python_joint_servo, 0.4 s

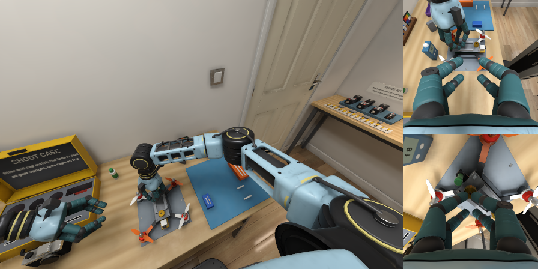R joints 74 10 -93 78 83 -78 -155, 443 39 890, -9 10 -99, -72 -69 0, 4, tips 19 -12 131, 19 8 129, -19 10 131, -19 -11 131. L joints 56 81 -73 113 131 -57 9, 393 193 989, -1 -79 -62, -100 2 0, 26, tips 19 21 131, 19 -21 131, -19 -21 131, -19 21 131. Torso joints 748. Base. Camera 127 -34 1456, 68 -32 -67, -42 -91 0
right.servo_j([1.299, 0.171, -1.627, 1.367, 1.449, -1.358, -2.703])
right.gripper.move(0.004)
right.move_thumb(0.019, -0.012, 0.131)
right.move_index(0.019, 0.008, 0.129)
right.move_middle(-0.019, 0.010, 0.131)
right.move_ring(-0.019, -0.011, 0.131)
left.servo_j([0.975, 1.407, -1.280, 1.973, 2.286, -0.989, 0.160])
left.gripper.move(0.026)
left.move_thumb(0.019, 0.021, 0.131)
left.move_index(0.019, -0.021, 0.131)
left.move_middle(-0.019, -0.021, 0.131)
left.move_ring(-0.019, 0.021, 0.131)
torso.move(0.748)
base.move(0.000, 0.000, 0.000)

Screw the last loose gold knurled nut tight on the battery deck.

right.servo_j([1.260, 0.204, -1.605, 1.432, 1.285, -1.290, -1.595])
right.gripper.move(0.005)
right.move_thumb(0.018, -0.010, 0.132)
right.move_index(0.019, 0.012, 0.132)
right.move_middle(-0.019, 0.011, 0.131)
right.move_ring(-0.019, -0.010, 0.131)
left.servo_j([0.976, 1.404, -1.279, 1.967, 2.287, -0.993, 0.160])
left.gripper.move(0.025)
left.move_middle(-0.019, -0.022, 0.131)
left.move_ring(-0.019, 0.022, 0.131)
